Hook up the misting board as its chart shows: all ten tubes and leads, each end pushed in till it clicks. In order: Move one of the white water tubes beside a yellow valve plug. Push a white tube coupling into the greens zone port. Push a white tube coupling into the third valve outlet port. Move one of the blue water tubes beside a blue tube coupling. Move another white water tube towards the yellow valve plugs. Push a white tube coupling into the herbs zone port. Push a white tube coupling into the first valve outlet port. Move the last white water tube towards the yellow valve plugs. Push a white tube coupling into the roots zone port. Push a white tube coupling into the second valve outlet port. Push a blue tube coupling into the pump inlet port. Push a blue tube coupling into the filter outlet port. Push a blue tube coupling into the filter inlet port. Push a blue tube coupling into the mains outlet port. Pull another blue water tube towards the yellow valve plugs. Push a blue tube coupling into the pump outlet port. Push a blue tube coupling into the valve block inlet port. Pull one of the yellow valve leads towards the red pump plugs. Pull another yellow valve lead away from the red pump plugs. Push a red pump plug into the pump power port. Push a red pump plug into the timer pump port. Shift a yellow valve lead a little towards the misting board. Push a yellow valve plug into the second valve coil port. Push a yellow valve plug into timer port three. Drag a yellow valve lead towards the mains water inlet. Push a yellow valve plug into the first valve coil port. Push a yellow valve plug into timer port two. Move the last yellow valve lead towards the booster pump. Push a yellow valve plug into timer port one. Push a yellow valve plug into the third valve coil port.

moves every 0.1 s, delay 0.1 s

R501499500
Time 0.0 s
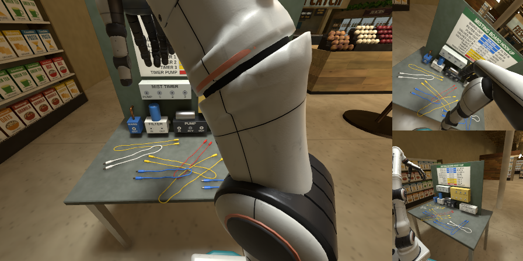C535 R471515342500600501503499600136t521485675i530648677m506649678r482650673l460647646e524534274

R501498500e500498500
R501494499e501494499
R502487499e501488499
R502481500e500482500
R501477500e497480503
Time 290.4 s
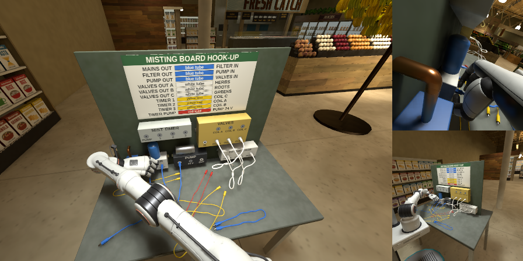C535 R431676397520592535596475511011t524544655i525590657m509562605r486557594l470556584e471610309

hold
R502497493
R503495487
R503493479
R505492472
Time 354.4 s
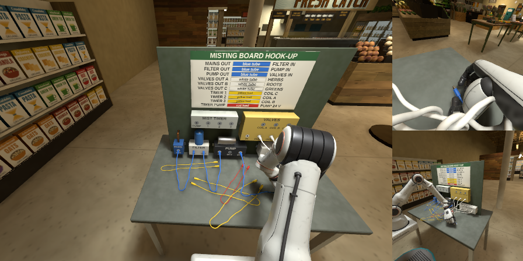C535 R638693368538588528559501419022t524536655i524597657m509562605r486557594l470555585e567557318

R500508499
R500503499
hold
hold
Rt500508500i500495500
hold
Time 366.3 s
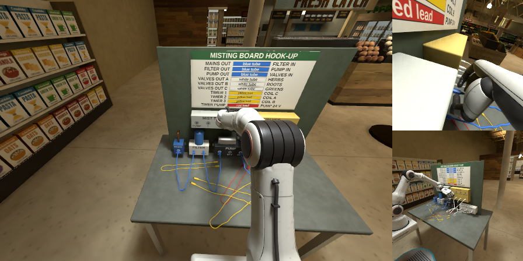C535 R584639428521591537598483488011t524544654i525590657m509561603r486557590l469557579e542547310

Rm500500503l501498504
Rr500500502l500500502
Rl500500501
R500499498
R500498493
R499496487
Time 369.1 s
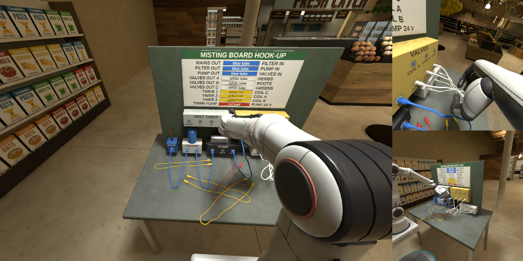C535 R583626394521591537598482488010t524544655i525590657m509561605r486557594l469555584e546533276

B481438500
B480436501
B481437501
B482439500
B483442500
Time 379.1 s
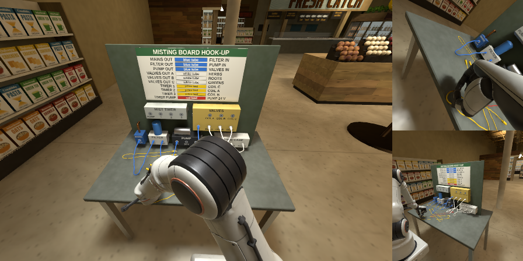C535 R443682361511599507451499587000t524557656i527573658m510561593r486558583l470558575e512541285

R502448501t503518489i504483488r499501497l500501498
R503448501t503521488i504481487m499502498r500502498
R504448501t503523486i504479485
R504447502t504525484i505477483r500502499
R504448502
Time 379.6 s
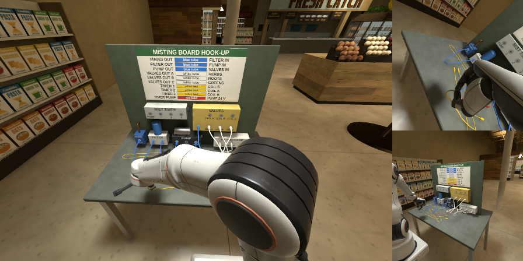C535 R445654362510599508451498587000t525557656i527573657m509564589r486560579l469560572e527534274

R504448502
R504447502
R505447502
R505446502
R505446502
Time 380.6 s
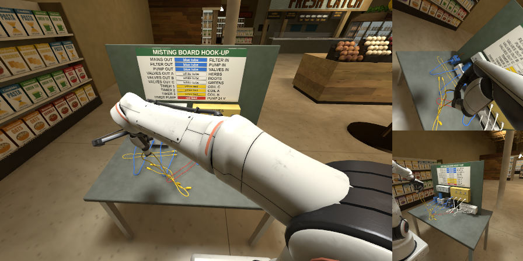C535 R450599364511599508451498587000t525557656i527573657m509564588r486561579l469560572e540531263

R507450502
R507450502
R507450503
R505462502
R503482501
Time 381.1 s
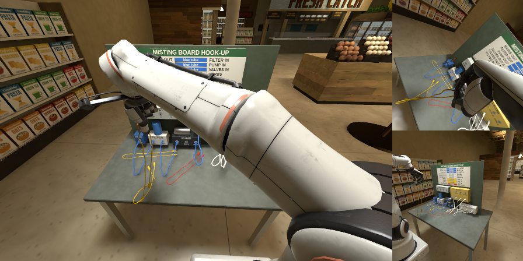C535 R453572365510599508451498587000t525557656i527573657m509564588r486561579l469560572e539531264

R502496500
Rt504523486i505478485
Rt503519489i504482488m500501499r499501499l500500499
Rt502515492i503486491m500501498r499502498l500501498
Rt502513493i503488493m500501499r500501499l500500499
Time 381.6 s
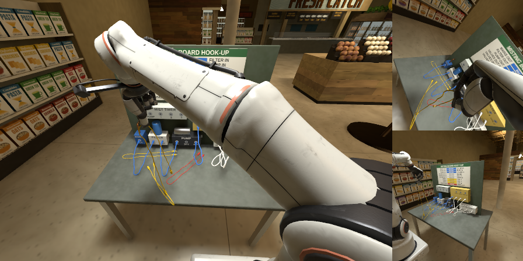C535 R453570365511599507451499587000t524557656i527573657m509564588r486562579l469560572e539531265

hold
Rm500500501l501499501
Ri494490493r500500501
Rm500499501
hold
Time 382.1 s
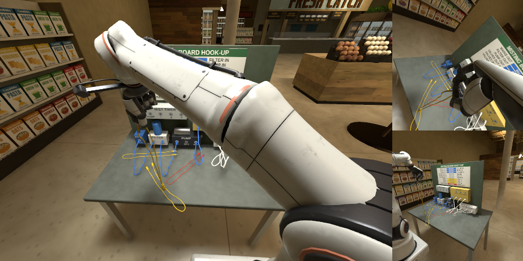C535 R453570365511599507451499587000t526557656i530573658m509565588r486562579l469559571e539531265

Ri500488492
hold
hold
hold
hold
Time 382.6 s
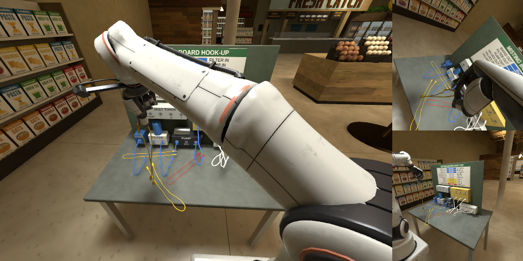C535 R453570365511599507451499587000t523557656i527573657m509564588r486562579l469559572e539531265

hold
hold
hold
hold
hold
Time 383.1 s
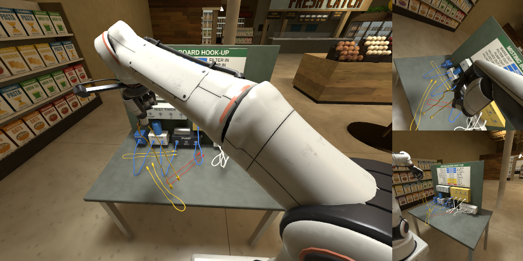C535 R453570365511599507451499587000t523557656i527573657m509564588r486562579l469559572e539531265

hold
hold
hold
hold
hold
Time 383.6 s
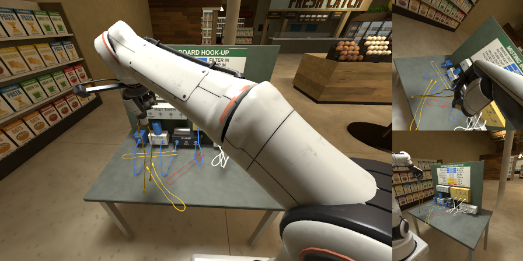C535 R453570365511599507451499587000t523557656i527573657m509564588r486562579l469559572e539531265

hold
hold
hold
hold
hold
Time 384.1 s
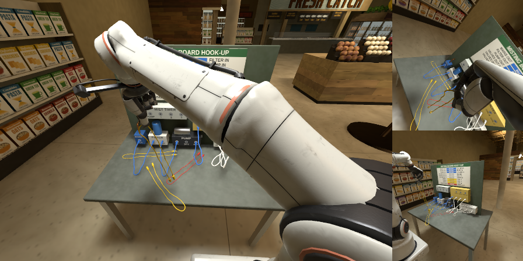C535 R453570365511599507451499587000t523557656i527573657m509564588r486562579l469559572e539531265

hold
hold
hold
hold
hold
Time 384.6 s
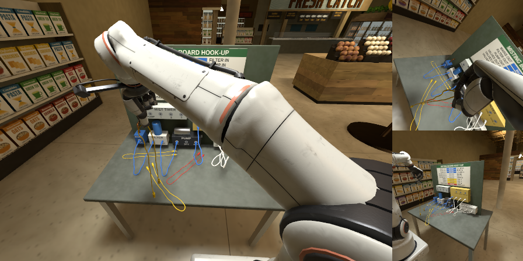C535 R453570365511599507451499587000t523557656i527573657m509564588r486562579l469559572e539531265

hold
hold
hold
hold
hold
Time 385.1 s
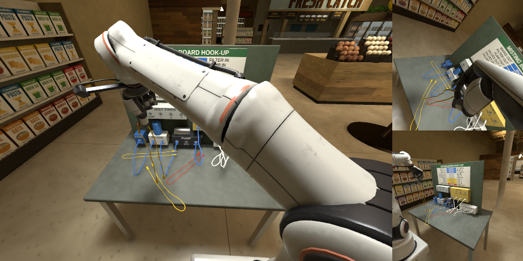C535 R453570365511599507451499587000t523557656i527573657m509564588r486562579l469559572e539531265

hold
hold
hold
hold
hold
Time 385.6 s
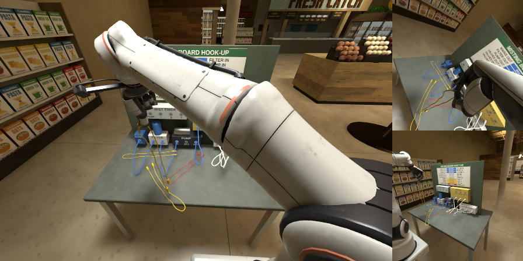C535 R453570365511599507451499587000t523557656i527573657m509564588r486562579l469559572e539531265

hold
hold
hold
hold
hold
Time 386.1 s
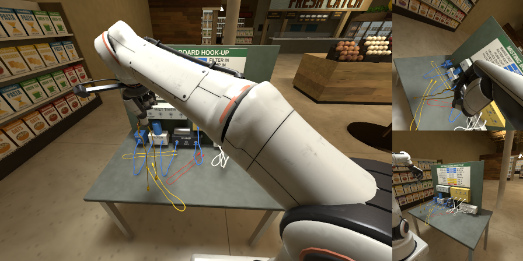C535 R453570365511599507451499587000t523557656i527573657m509564588r486562579l469559572e539531265

hold
hold
hold
hold
hold
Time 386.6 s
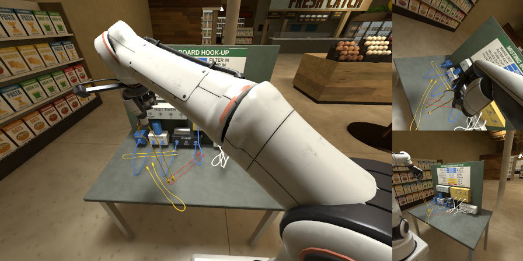C535 R453570365511599507451499587000t523557656i527573657m509564588r486562579l469559572e539531265

hold
hold
hold
hold
hold
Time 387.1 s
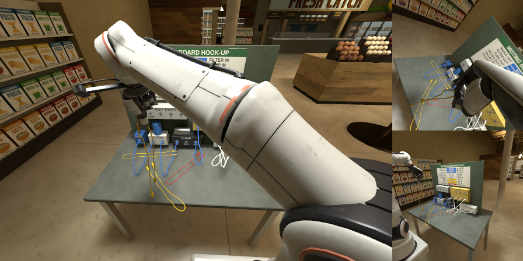C535 R453570365511599507451499587000t523557656i527573657m509564588r486562579l469559572e539531265

hold
hold
hold
hold
hold
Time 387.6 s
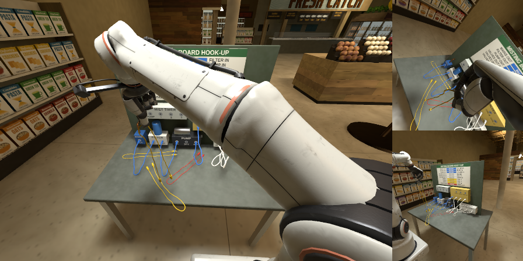C535 R453570365511599507451499587000t523557656i527573657m509564588r486562579l469559572e539531265

hold
hold
hold
hold
hold
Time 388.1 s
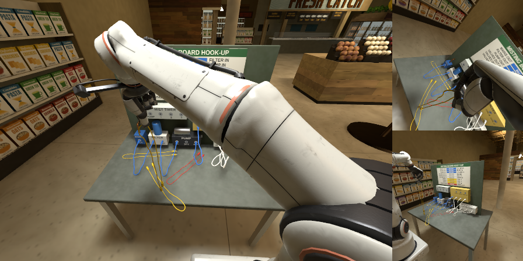C535 R453570365511599507451499587000t523557656i527573657m509564588r486562579l469559572e539531265

hold
R510489496
R520477493
R531463489t503514492i503487492m500500501
R537457486
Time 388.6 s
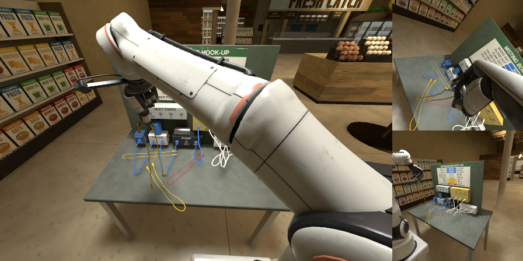C535 R459564363511599507451499587000t523557656i527573657m509564588r486562579l469559572e542531261

R541454486t503516491i503485490
R543454486500501499500t504519489i504483488
R544455487500504499500t504521488i504481487
R546456488499508499500t504523486i504479485
R548458490499513499500t505525484i505477483
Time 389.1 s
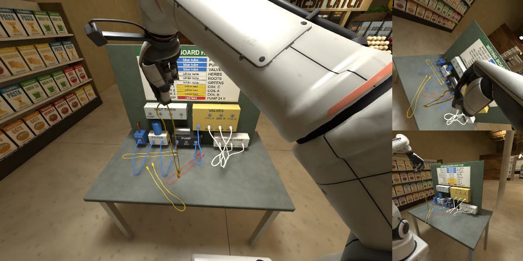C535 R481540356510599508455497589000t523557656i527573657m509564589r486562579l469559572e547531255

R549461491499518499500
R551464493499521498500
R554467495499523498500
R556472498499525498500
R558477500498527498500
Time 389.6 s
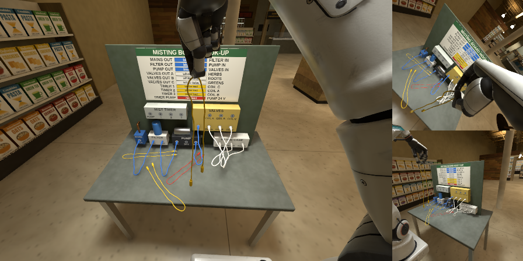C535 R509520352511599504490497599000t523557656i527573657m509564589r486562579l469559572e545531257

R561483504498529498500
R561490507499530498500
R562497510499531498500
R562503512499531498500
R561510516498530497500
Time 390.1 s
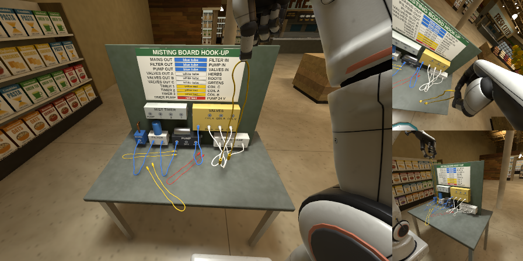C535 R541514355510599497543499590000t523557656i527573657m509564589r486562579l469559572e542531265

R561516518498530497500
R558522520499529498500
R556526520499527498500
R553529521499525498500
R551532523499523497500
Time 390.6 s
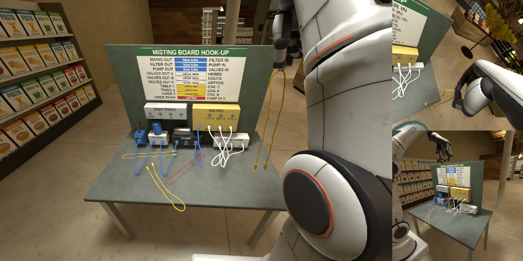C535 R571525365506599490583501556000t523557656i527573657m509564589r486562579l469559572e544533276

R550535524499522497500
R548538524500521498500
R546539524500518498500
R544540524500516498500
R542542524500511499500
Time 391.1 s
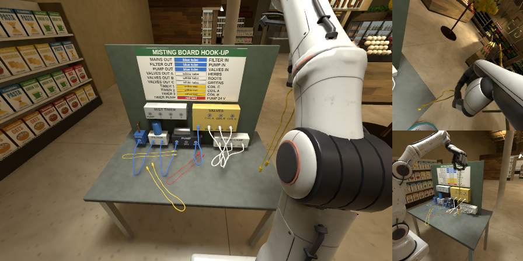C535 R596544377502599487598500522000t523557656i527573657m509564589r486562579l469559572e549537290

R540542523500506499500
R535538520
R529533517
R523527514
R518524512
